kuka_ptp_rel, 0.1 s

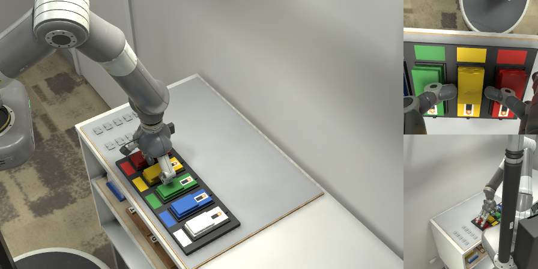R joints 40 45 35 126 -67 32 -73, 470 -53 46, 0 1 -100, -29 96 1, 46, tips 0 -36 158, 30 115 165, 0 34 160, -30 115 165. Torso joints 902. Base. Camera 299 -1163 1248, 19 70 -69, 96 -29 -2

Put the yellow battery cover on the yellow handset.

PTP_REL {A1 0.36, A2 -0.43, A3 0.37, A4 0.28, A5 0.31, A6 0.19, A7 -0.35}
GRIP(54.2)
SET_thumb({thumb_x 0.0, thumb_y -2.8, thumb_z 3.9})
SET_index({index_x 0.0, index_y 2.1, index_z -2.1})
SET_middle({middle_x 0.0, middle_y 5.1, middle_z 7.4})
SET_ring({ring_x 0.0, ring_y 2.1, ring_z -2.1})
